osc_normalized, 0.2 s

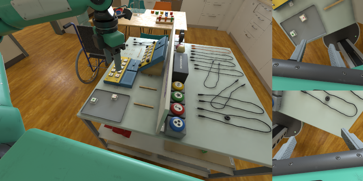R 441 -373 317, -1 0 -100, 57 -82 -1, 110. L 446 193 317, 0 0 -100, -58 -82 0, 54. Base. Camera 129 19 569, 63 17 -76, 26 -97 0

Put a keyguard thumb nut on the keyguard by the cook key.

[0.026, -0.005, -0.081, 0.001, 0.002, -0.056, -0.27, 0.000, 0.000, 0.000, 0.000, 0.000, 0.000, 0.02, 0.000, 0.000, 0.000]
